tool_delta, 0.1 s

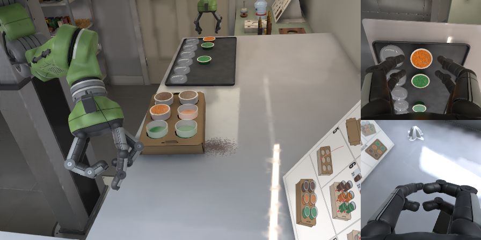R -148 364 360, 24 71 -66, -94 0 -34, 0, tips 0 0 147, 18 11 108, -18 11 108, -18 -11 108. L 92 479 1460, 0 100 -1, 99 0 -16, 66, tips 19 41 146, 18 -41 146, -18 -41 146, -18 41 146. Base. Camera 545, -5 56 82, 100 9 0

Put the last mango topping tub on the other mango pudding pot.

R500500500500500500500t500500500i500500500m500500500r500500500 L500501518500500500501t500500500i500500500r500500500 B500500500
